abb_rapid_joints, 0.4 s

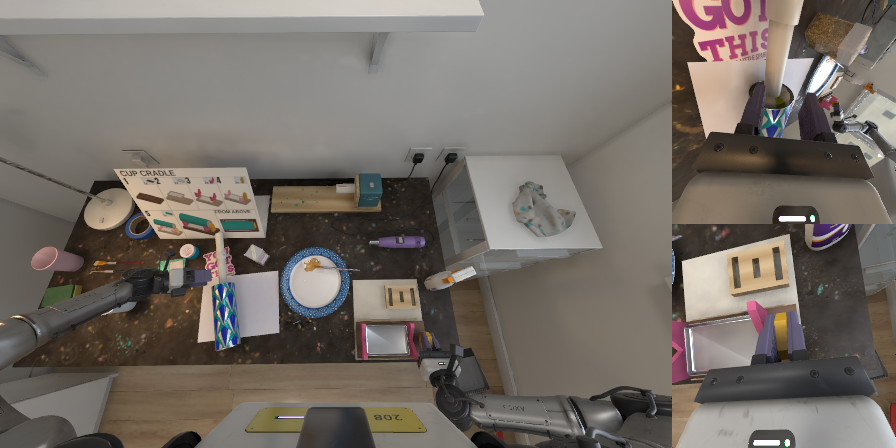R joints -3 62 -94 122 -59 -74 -64, 134 -282 93, 76 1 -65, 1 -100 0, 11. L joints 35 73 -94 81 -15 40 -44, 321 445 89, 19 -71 -67, 18 -65 74, 43. Torso joints 581. Base. Head 0 69. Camera 216 0 864, 36 0 -93, 0 -100 0
T_ROB_R: MoveAbsJ [-2.5,61.7,-93.7,121.6,-58.9,-74.3,-63.8], vmax, fine, tool0;
T_ROB_R: g_MoveTo 11.3;
T_ROB_L: MoveAbsJ [35.5,73.1,-94.4,81.3,-15.3,39.6,-44.1], vmax, fine, tool0;
T_ROB_L: g_MoveTo 42.7;
Set_torso [581.0];
Set_base [0.0,0.0,0.0];
Set_head [0.0,68.7];

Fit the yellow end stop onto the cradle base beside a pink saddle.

T_ROB_R: MoveAbsJ [-2.5,60.9,-93.5,120.0,-58.9,-73.8,-63.2], vmax, fine, tool0;
T_ROB_R: g_MoveTo 0.3;
Set_base [0.0,0.1,0.0];
